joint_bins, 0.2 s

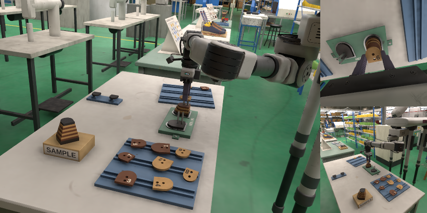R joints -63 99 85 132 80 87 -76, 590 -26 97, 0 0 -100, 11 -99 0, 42. Torso joints 612. Base. Camera 345 1025 494, 29 -87 -39, -93 -35 8

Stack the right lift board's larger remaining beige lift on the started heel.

128 127 130 128 130 127 128 77 128 128 128 128
